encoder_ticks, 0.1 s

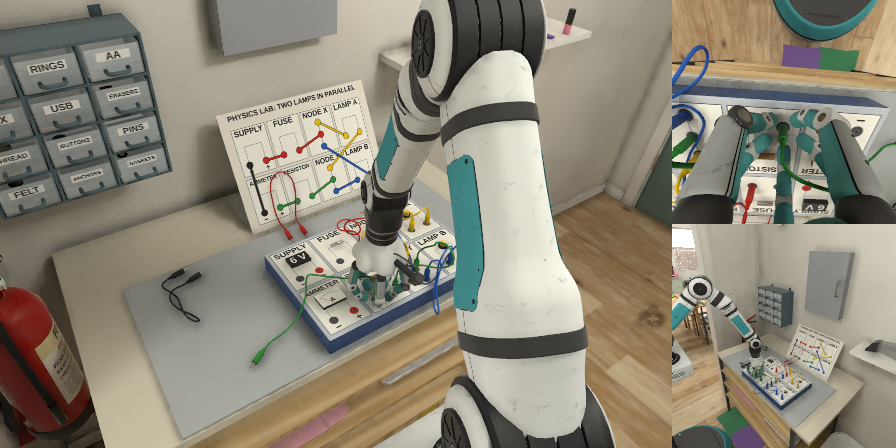R joints 22 36 114 0 30 -64, 503 -176 75, 0 0 -100, 75 66 0, 33, tips 0 -25 146, 24 -8 147, 14 20 147, -15 20 147, -23 -8 146. Torso joints 729. Base. Camera -35 255 811, 66 -41 -63, -52 -85 1
2297,2459,3343,2052,2391,1322,33,0,-25,146,24,-8,147,14,20,147,-15,20,147,-23,-8,146,729,0,0,2048

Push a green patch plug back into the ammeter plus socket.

2297,2414,3352,2052,2427,1322,33,0,-25,146,24,-8,146,13,20,147,-14,20,147,-24,-8,147,729,0,0,2048
